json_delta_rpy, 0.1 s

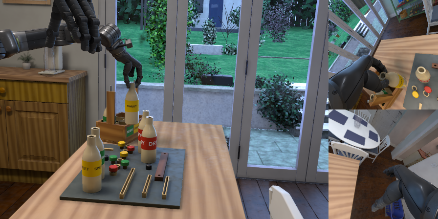R 595 -287 460, 0 0 -100, 94 -34 0, 96, tips 15 -12 123, 21 106 124, 4 106 125, -13 107 122, -28 104 102. L 487 461 266, 0 -1 -100, -58 -82 1, 18, tips 15 -29 124, 23 -62 125, 7 -62 125, -10 -43 56, -22 -42 51. Base. Camera 898 -899 494, -19 96 -23, 98 21 4

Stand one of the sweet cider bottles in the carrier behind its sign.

{"left": {"position": {"x": -6.0, "y": 22.8, "z": 4.5}, "grip": 0.03}}
